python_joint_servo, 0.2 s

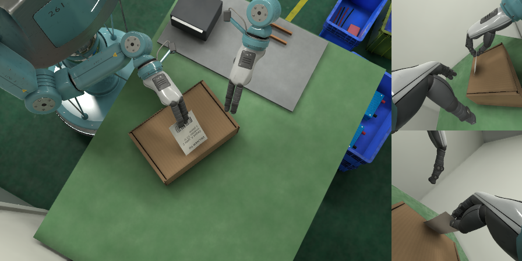R joints 28 -1 -61 97 -58 -89 67, 506 -23 173, 62 -27 -73, 71 -20 68, 0, tips 15 41 123, 22 51 125, 5 54 124. L joints 106 38 -127 84 -17 22 104, 560 128 190, 12 -23 -97, -39 88 -26, 96, tips 15 13 123, 21 -107 124, 4 -107 125. Torso joints 354. Base. Camera 729 -216 1408, -14 16 -98, 75 66 0
right.servo_j([0.495, -0.023, -1.060, 1.691, -1.017, -1.555, 1.166])
right.gripper.move(0.000)
right.move_thumb(0.015, 0.041, 0.123)
right.move_index(0.022, 0.051, 0.125)
right.move_middle(0.005, 0.054, 0.124)
left.servo_j([1.845, 0.663, -2.221, 1.474, -0.297, 0.385, 1.822])
left.gripper.move(0.096)
left.move_thumb(0.015, 0.013, 0.123)
left.move_index(0.021, -0.107, 0.124)
left.move_middle(0.004, -0.107, 0.125)
torso.move(0.354)
base.move(0.000, 0.000, 0.000)

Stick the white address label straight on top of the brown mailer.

right.servo_j([0.461, -0.019, -1.084, 1.691, -1.048, -1.562, 1.193])
right.move_thumb(0.015, 0.051, 0.119)
right.move_index(0.021, 0.042, 0.121)
right.move_middle(0.005, 0.050, 0.122)
left.servo_j([1.874, 0.542, -2.278, 1.445, -0.311, 0.401, 1.874])
left.move_index(0.021, -0.106, 0.123)
left.move_middle(0.004, -0.106, 0.125)
